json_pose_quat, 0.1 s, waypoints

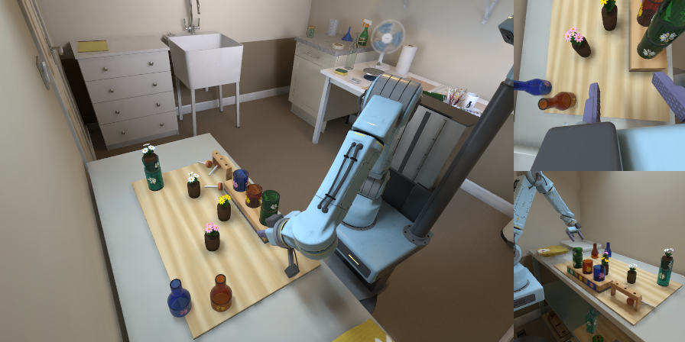R 506 33 187, 14 -72 -68, -98 -19 0, 69. Base. Camera 790 405 762, -44 -65 -62, -85 52 6
{"arm": {"position": [0.506, 0.033, 0.187], "rotation": [0.255, 0.707, -0.584, 0.308], "gripper": 0.069}, "base": [0.000, 0.000, 0.000]}

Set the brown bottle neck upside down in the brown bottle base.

{"arm": {"position": [0.550, 0.068, 0.179], "rotation": [0.253, 0.710, -0.580, 0.310]}, "base": [0.000, -0.001, 0.000]}
